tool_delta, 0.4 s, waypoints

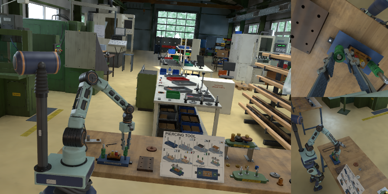R -81 779 1707, 0 100 -1, -76 0 -65, 29. Base. Camera 906, 2 23 97, 100 -8 0

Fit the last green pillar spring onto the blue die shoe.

R499500535500500500490 B500500500
